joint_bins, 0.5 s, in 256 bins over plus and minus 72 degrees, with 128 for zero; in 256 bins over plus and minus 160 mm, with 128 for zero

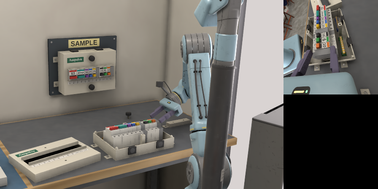R joints 38 28 -12 109 16 112 -4, 434 -183 95, 25 85 -47, 96 -28 0, 51. Torso joints 393. Base. Camera -511 980 621, 63 -72 -28, -75 -66 4

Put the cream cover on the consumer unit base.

104 111 123 133 137 105 156 226 128 128 128 128
